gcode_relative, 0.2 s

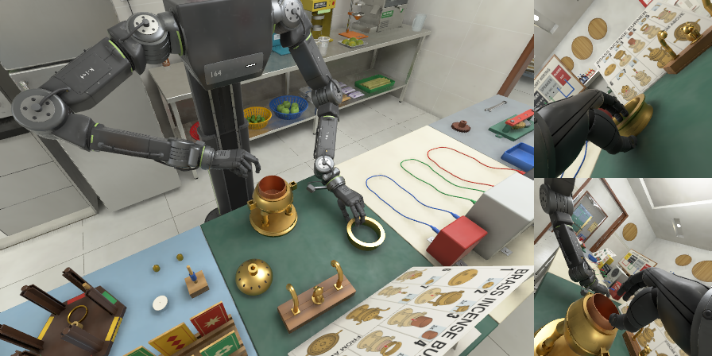R 363 -86 206, 28 50 -82, 40 71 58, 30, tips 12 18 104, 20 61 105, 5 61 105, -8 34 56, -18 32 50. L 562 169 24, 58 1 -82, -82 -1 -58, 33, tips 12 -18 104, 20 -63 105, 5 -63 105, -8 -34 56, -18 -33 50. Base. Camera 872 -298 705, -64 33 -69, 49 87 -4

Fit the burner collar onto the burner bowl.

T1 G91 G1 X0.6 Y0.6 Z-0.5
T2 G91 G1 X0.0 Y0.0 Z0.0 A0.0 B0.0 C0.0 S38.8
T2 M100 (thumb) 0.0 2.4 0.6
